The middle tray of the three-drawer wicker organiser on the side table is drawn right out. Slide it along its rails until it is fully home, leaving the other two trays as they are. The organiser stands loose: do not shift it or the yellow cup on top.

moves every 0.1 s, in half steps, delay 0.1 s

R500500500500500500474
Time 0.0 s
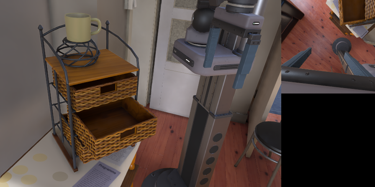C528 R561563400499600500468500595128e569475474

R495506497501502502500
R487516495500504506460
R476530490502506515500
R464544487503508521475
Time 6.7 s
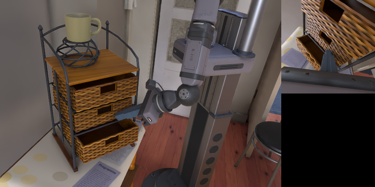C528 R488620423425557534526479594000e553514438

R537478452502500500540
R544476441502500500540
R547474438500500500540
R544474439500500500540
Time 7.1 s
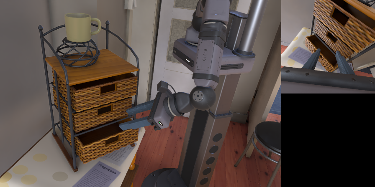C528 R496615412425557534526478594075e558515436

R540476446500500500539
R529482458
R519488472
R510494486
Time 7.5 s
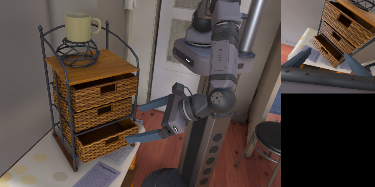C528 R504610402425557534527478594128e564518434

hold
hold
hold
hold
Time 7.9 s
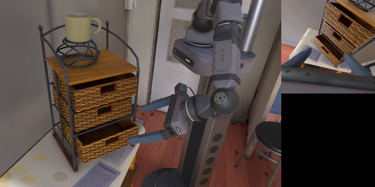C528 R505610401425557534527478594128e565519433

hold
hold
hold
hold
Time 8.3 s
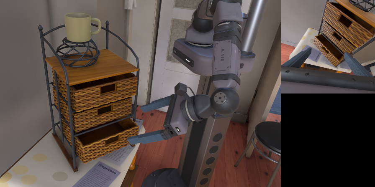C528 R505610401425557534527478594128e565519433

hold
hold
hold
hold
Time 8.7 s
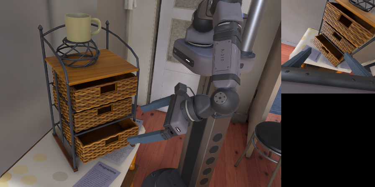C528 R505610401425557534527478594128e565519433

done
